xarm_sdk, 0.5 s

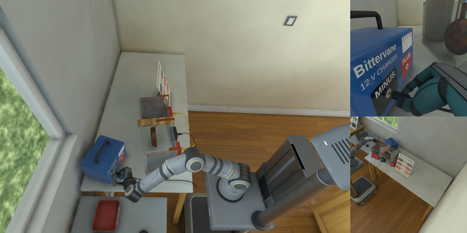R 658 -66 863, 69 -23 -69, -31 -95 0, 1, tips 13 29 104, 14 49 106, 6 37 55. Base. Camera 429 407 1906, -5 -65 -76, -100 1 7
arm.set_servo_cartesian([657.8, -65.5, 863.1, 179.8, -46.6, -18.0])
arm.set_gripper_position(15)
arm.move_thumb(12.7, 29.0, 104.3)
arm.move_index(13.8, 49.1, 105.5)
arm.move_middle(5.7, 36.9, 54.7)
base.move(0.0, 0.0, 0.0)

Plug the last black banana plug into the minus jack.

arm.set_servo_cartesian([669.1, -67.3, 863.2, 179.8, -46.6, -18.0])
arm.set_gripper_position(0)
arm.move_thumb(19.7, 69.5, 78.1)
arm.move_index(22.9, 10.0, 76.5)
arm.move_middle(5.7, 37.9, 53.1)
base.move(0.1, 0.0, 0.0)
